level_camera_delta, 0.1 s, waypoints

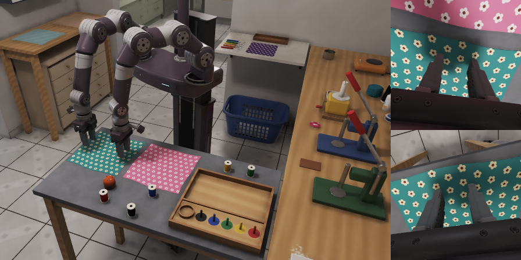R -453 895 1199, 1 100 2, 38 -2 93, 40. L -284 897 1129, 0 100 0, -37 0 -93, 40. Base. Camera 1783, 2 57 82, 100 -3 0

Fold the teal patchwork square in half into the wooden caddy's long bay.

R502522501499501501500 L501523502499500501500 B501500500
